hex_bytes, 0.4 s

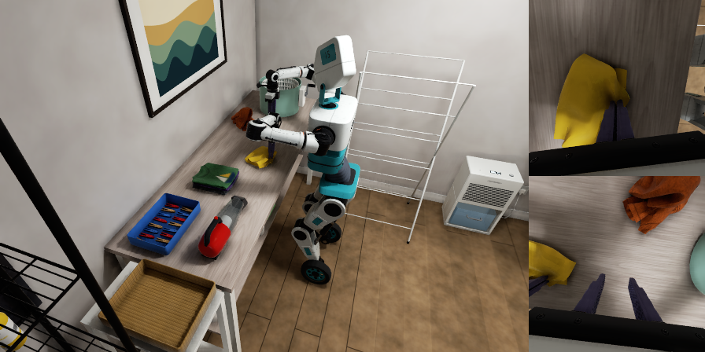R 45 955 1823, 0 100 0, 36 0 93, 50. L 34 1092 1563, -5 100 2, 99 6 -16, 3. Base. Camera 1111, 0 62 78, 100 0 0

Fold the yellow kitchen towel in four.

79571584C80080296FA9A7F97B86EF7788B2888FBD800800800
